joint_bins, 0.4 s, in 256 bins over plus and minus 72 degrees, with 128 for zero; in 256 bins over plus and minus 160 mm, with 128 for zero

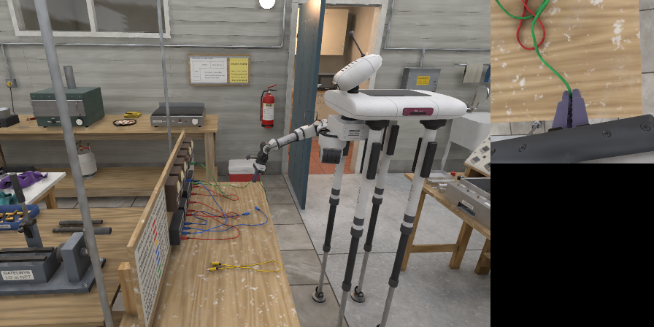R joints 106 97 -108 115 -91 53 2, 584 -329 78, 30 4 -95, 12 -99 0, 3. Torso joints 675. Base. Camera 806 1383 889, -9 -92 -37, -100 9 1

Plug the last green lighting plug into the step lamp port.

111 127 132 124 132 132 123 1 128 128 128 128
